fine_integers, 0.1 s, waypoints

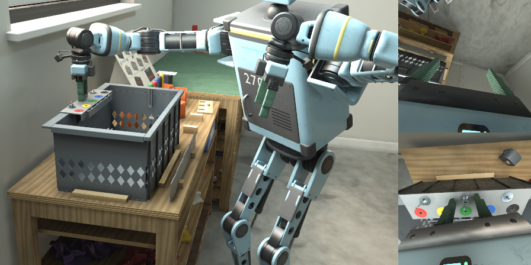R 577 -439 255, 0 0 -100, -58 -82 0, 44. L 367 249 383, 16 -13 -98, 62 78 0, 110. Base. Camera 1143 991 703, -57 -74 -36, -80 60 5
57747,-43909,25454,-29946,9482,-5,4383,36732,24908,38251,9718,27792,-990,11000,0,0,0

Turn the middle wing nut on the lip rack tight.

57691,-43970,25463,-29386,11103,-6,683,36693,24900,38308,9640,27796,-944,11000,-47,-42,2
